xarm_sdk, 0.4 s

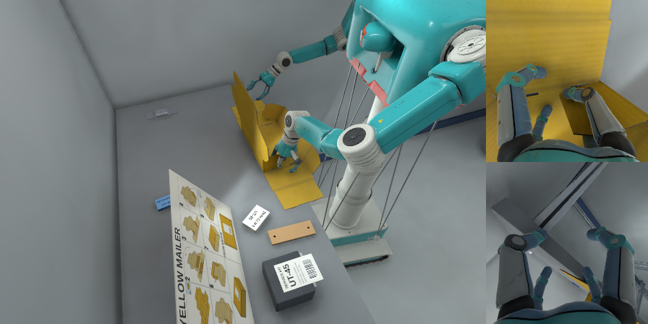R 429 -431 -8, 73 11 -68, -18 98 -3, 79, tips 0 -46 123, 46 0 123, 0 46 123, -46 0 123. L 432 86 22, 26 2 -97, 59 79 18, 33, tips 0 1 120, 47 0 121, 0 -45 122, -13 0 125. Base. Camera 649 799 891, -7 -66 -75, -98 17 -6
right.set_servo_cartesian([428.8, -431.1, -8.4, -177.6, 47.4, -168.0])
right.set_gripper_position(534)
right.move_thumb(0.0, -46.4, 123.3)
right.move_index(46.3, 0.0, 122.7)
right.move_middle(0.0, 46.3, 122.7)
right.move_ring(-46.0, 0.0, 123.1)
left.set_servo_cartesian([432.3, 86.2, 22.1, 169.7, 10.8, 141.0])
left.set_gripper_position(219)
left.move_thumb(0.0, 1.1, 119.9)
left.move_index(47.0, 0.0, 120.8)
left.move_middle(0.0, -44.8, 121.8)
left.move_ring(-12.7, 0.0, 125.4)
base.move(0.0, 0.0, 0.0)

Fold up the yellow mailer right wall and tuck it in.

right.set_servo_cartesian([427.8, -384.2, 0.8, -178.4, 46.3, -167.0])
right.set_gripper_position(533)
right.move_thumb(0.0, -46.7, 123.2)
right.move_index(46.4, 0.0, 122.6)
right.move_middle(0.0, 46.2, 122.7)
right.move_ring(-46.6, 0.0, 123.1)
left.set_servo_cartesian([432.4, 89.6, 10.0, 168.9, 11.4, 141.2])
left.set_gripper_position(118)
left.move_thumb(0.0, -8.2, 113.4)
left.move_index(46.8, 0.0, 123.1)
left.move_middle(0.0, -46.6, 123.0)
left.move_ring(3.7, 0.0, 117.0)
base.move(0.1, 0.0, 0.0)
